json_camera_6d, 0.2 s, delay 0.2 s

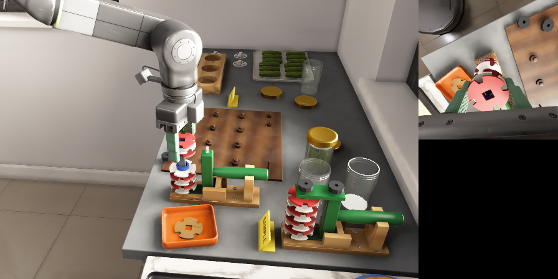R -57 17 815, 0 83 55, 43 -50 75, 57. Base. Camera 596, -1 -83 -55
{"arm": {"position": [-0.057, 0.017, 0.815], "rotation": [-0.903, -0.235, 0.360, 0.430, -0.500, 0.751], "gripper": 0.057}, "base": [0.000, 0.000, 0.000]}

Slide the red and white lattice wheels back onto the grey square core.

{"arm": {"position": [-0.058, 0.020, 0.817], "rotation": [-0.903, -0.234, 0.361, 0.430, -0.501, 0.751], "gripper": 0.047}, "base": [0.000, 0.000, 0.000]}
